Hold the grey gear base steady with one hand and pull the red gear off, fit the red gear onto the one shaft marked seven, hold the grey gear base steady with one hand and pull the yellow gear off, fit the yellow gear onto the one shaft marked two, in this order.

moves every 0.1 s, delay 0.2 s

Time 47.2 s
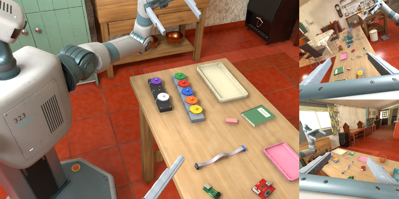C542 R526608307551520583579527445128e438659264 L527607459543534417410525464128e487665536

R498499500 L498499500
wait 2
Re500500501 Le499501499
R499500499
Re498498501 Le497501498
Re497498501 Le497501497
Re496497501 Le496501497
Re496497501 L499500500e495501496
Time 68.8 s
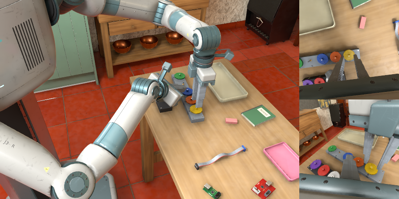C542 R531668448554552566566522428000e448647333 L543672431500600499519499402032e510616508

R507519510 L499509499501500499500
R506519509 L499510499
R504517507 L499510499
R501516504e500499506 L498510500
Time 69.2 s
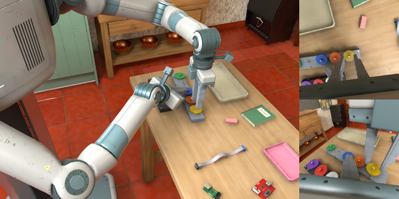C542 R533674450554551567567523429000e448648336 L543674431500600500519500402032e510617508

R500514502e500499503 L498508500
R499512500e500500502 L498507500
R499512499
R499514499 L500503500
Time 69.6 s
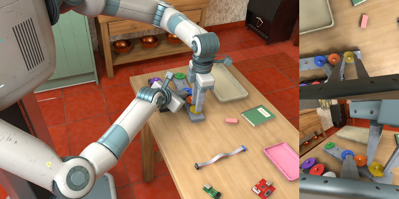C542 R535679452554550568567522430000e447649338 L543678431500600500519500402032e509619508

L500502500
hold
hold
L500500500500500500468
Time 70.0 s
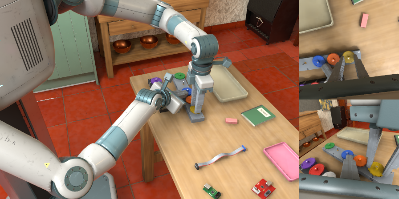C542 R535679452555548568568522430000e446650338 L542679430500600500519500402032e509619508

hold
L500499500
hold
hold
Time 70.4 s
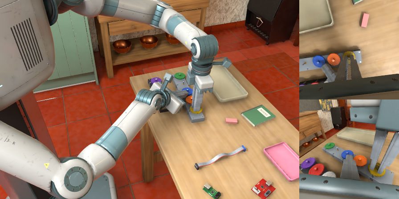C542 R535679452555547568568522430000e446650338 L542680431500600501519501402009e509619508

hold
L500498499
L500496499
L500494499
L500491499
L500487499
L500484499
L500483499
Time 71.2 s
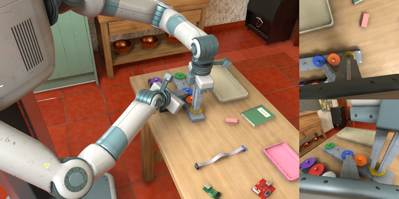C542 R535679452555547568568522430000e446650338 L542679431500600501519501402009e509619508

L500486500
L500489500
L500492501
L500495500
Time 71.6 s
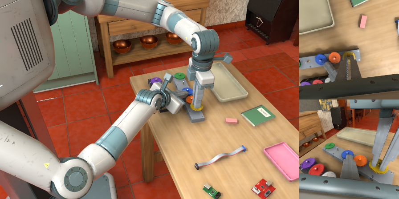C542 R535679452555547569568522430000e446650338 L542674430500600500519500402009e510617508

hold
hold
hold
hold
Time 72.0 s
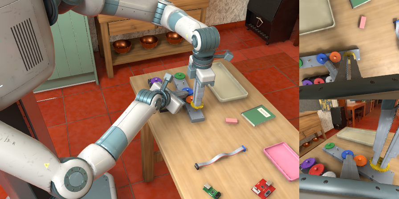C542 R535679452555547568568522430000e446650338 L542672430500600500519500402009e510617508

hold
L500499501
hold
L501500501
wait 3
R499512499 L499499500500507500500
R499509499 L499499500500515500500
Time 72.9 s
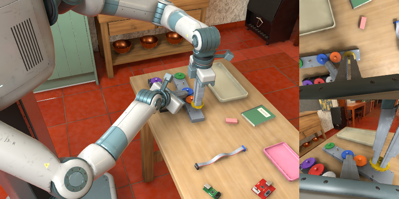C542 R535679452555547568568522430000e446650338 L543673431500600500519500402009e510617508

R499503499 L500499500500530500500
R499497499 L500499500500543500500
R497489497 L499498500500554500500
R494480492 L498497500500561500500
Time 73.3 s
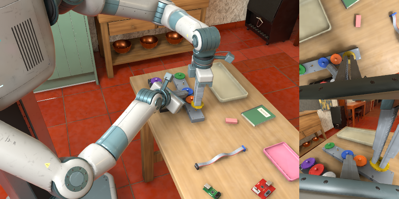C542 R535679452555548568568522430000e447650338 L543673431500600500499500400009e511616508

R489470483 L497497503500564500500
R485468472 L496497508499566500500
R482470459500500501500e499493457 L495498519499566500500
R482472449500500502532 L493499531499566500500
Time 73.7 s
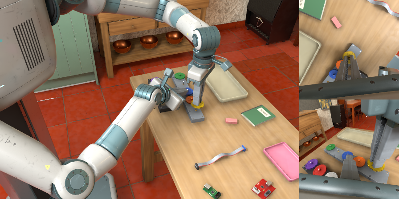C542 R533673449554550567567522429000e447649336 L543672431500600500438500422009e512613509

R482476442499500502500 L490499541500566500500
R482479441 L489499547500567500500
R485483450499500501500 L489498550500567500500
R489488462 L489498552500567500500
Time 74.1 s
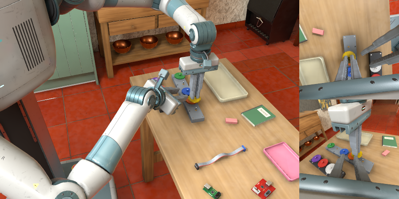C542 R527665433554552567566523429032e446647321 L541672441500600499401500484009e508604518

R493493478 L489499552500567500500
R496496489 L489499552500566500500
L490500547500560500500
L491501540500551500500
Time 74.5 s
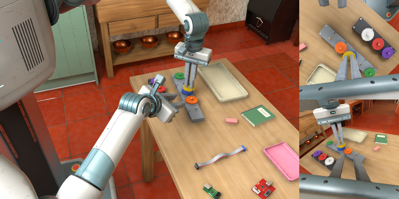C542 R524661422553552566566523429032e442645308 L538672458500600499416500555009e500587530

L493503529500537500500
L495505518500524500500
L497506509
L498505504
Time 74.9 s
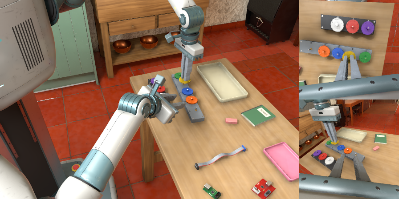C542 R524661421553552567566523429032e442645307 L536673470499600499456500590009e494572536

L498503501500502499500
hold
hold
L499499500
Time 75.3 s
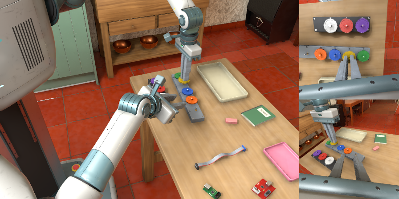C542 R524661421553552567566523429032e442645307 L535675472499600499463501593009e493570536

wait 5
L498499499
L498498499
hold
hold
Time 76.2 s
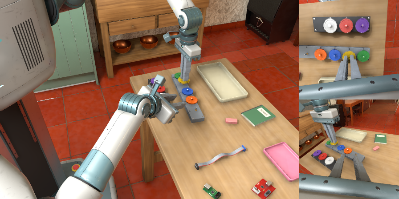C542 R524661421553552567566523429032e442645307 L535675471500600499463501593009e493570536

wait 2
L499501500
L499502500
L499503500
L499503500
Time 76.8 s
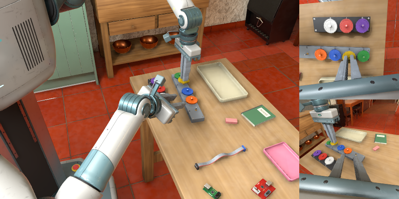C542 R524661421553552567566523429032e442645307 L535675471500600499463501593009e493570536

L499503499
L499503499
L499504499
L499504500
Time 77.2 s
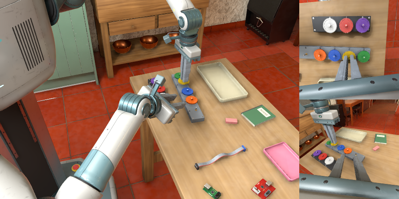C542 R524661421553552567566523429032e442645307 L535676471500600499463501593009e493571536

hold
L499502500
hold
hold
hold
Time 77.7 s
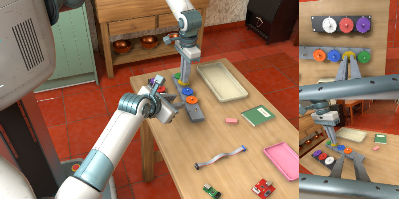C542 R524661421553552567566523429032e442645307 L535677471500600499463501593009e494572536

L499504500
L499507500
L499510500
L499511500
L498513500
L498514500
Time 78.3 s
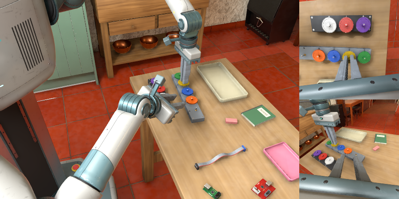C542 R524661421553552567566523429032e442645307 L535678471500600499463501593009e494573536

L498511500
hold
hold
hold
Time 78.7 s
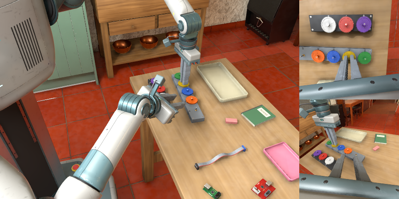C542 R524661421553552567566523429032e442645307 L535680471500600499463501593009e494574536

L498505500
L498500500
L498499500
L498499500500500500523
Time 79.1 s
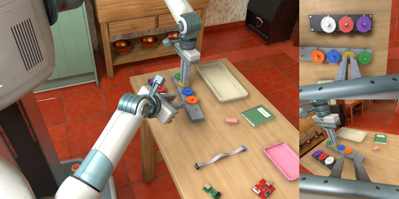C542 R524661421553552567566523429032e442645307 L535680471500600499463501593009e494574535

hold
hold
hold
L499498499
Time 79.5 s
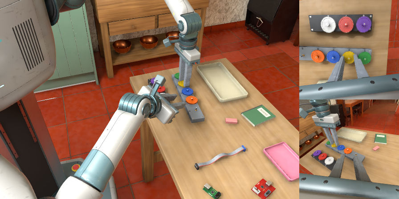C542 R524661421553552567566523429032e442645307 L535680471500600499463501593032e494573536

L499494500
L499487502
L500476509502500497500
L501467519504500494500
L501460534506500489500
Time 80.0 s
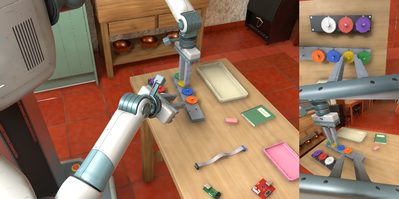C542 R524661421553552567566523429032e442645307 L535678472500600499463501593032e494572536

L502457546508500485500
L502456553509500482500e465431505
L502458553510500482500e463438504
L501465544508500485500
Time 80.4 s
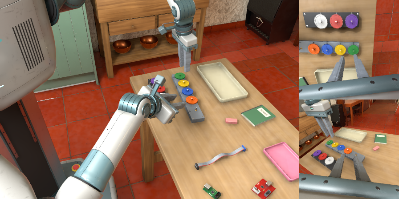C542 R524661421553552567566523429032e442645307 L536666483513599506463499593032e488557538

L500474533506500489500
L500484519
L499492509502500497500
hold
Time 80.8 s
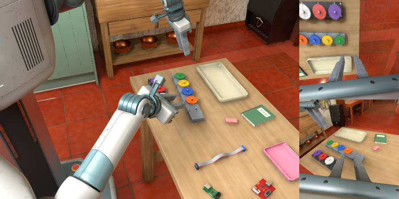C542 R524661421553552567566523429032e442645307 L537655496528595514463497593032e477539539

hold
hold
hold
L499499500
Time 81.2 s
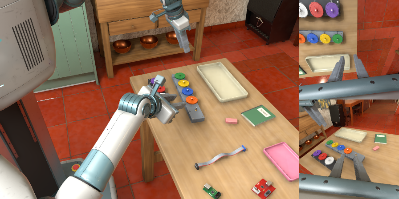C542 R524661421553552567566523429032e442645307 L537654498530594515463497593032e475537539

hold
L499499500
hold
hold
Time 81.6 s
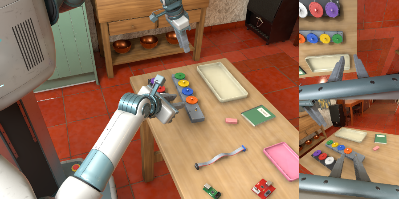C542 R524661421553552567566523429032e442645307 L537654498530594515463497593032e475537539

hold
hold
hold
hold
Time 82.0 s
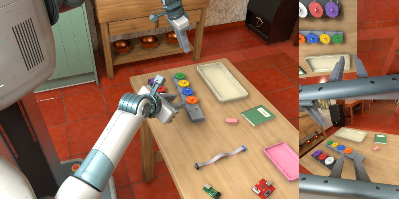C542 R524661421553552567566523429032e442645307 L537654498530594515463497593032e475537539

done
